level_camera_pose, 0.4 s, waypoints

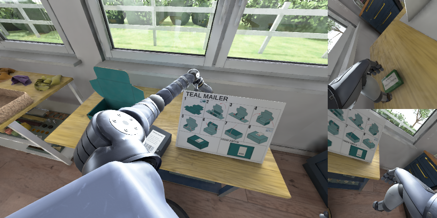R 422 437 -20, -10 99 11, 57 -3 82, 68, tips 15 5 124, 21 88 125, 4 89 125, -13 89 121, -27 90 109. L 279 539 642, 3 98 21, -99 1 10, 70, tips 15 -4 124, 21 -89 126, 4 -89 125, -12 -90 122, -27 -89 109. Base. Head 58 45. Camera 1340, 0 71 71, 100 0 0
R606609245490599511557497582068t500500500i500500500m500500500r500500500l500500500 L570635411503598521401501510070t500500500i500500500m500500500r500500500l500500500 B500500500 E500500

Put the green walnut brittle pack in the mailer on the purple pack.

Rt501500500m500501500l500501500 L570643411503598521401501510056t500493500i500507500m500508500r500506500l500509500 B500500499
